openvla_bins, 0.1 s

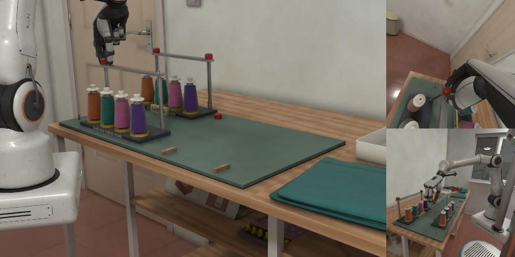R -283 -231 1704, 3 96 27, -41 -23 88, 13, tips 16 50 175, 34 88 178, 9 81 176, -14 59 82, -30 58 74. Base. Camera 466, -3 -96 -28

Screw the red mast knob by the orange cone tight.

128 128 128 128 149 133 0 128 128 128 128 128 128 128 128 128 128 128 128 128 128 128 128 128 128
